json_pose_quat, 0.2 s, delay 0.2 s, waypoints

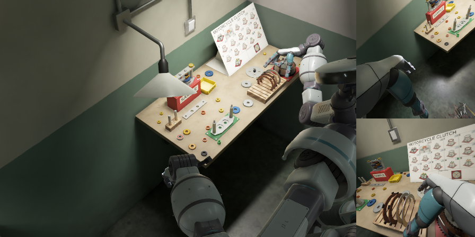R 644 -552 93, 1 71 -71, 100 -1 0, 86, tips 21 -14 151, 21 130 152, 9 54 93. L 443 450 234, -25 4 -97, -95 17 25, 119, tips 22 14 152, 30 -130 154, 6 -130 154. Base. Camera -99 938 1428, 50 -46 -73, -73 -69 -6
{"right": {"position": [0.644, -0.552, 0.093], "rotation": [0.270, -0.656, -0.650, -0.272], "gripper": 0.086, "thumb": [0.021, -0.014, 0.151], "index": [0.021, 0.130, 0.152], "middle": [0.009, 0.054, 0.093]}, "left": {"position": [0.443, 0.450, 0.234], "rotation": [0.081, 0.636, -0.762, -0.097], "gripper": 0.119, "thumb": [0.022, 0.014, 0.152], "index": [0.030, -0.130, 0.154], "middle": [0.006, -0.130, 0.154]}, "base": [0.000, 0.000, 0.000]}

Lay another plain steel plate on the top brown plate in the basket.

{"right": {"position": [0.644, -0.547, 0.088], "rotation": [0.270, -0.657, -0.649, -0.272], "middle": [0.009, 0.054, 0.092]}, "left": {"rotation": [0.085, 0.636, -0.761, -0.099]}}
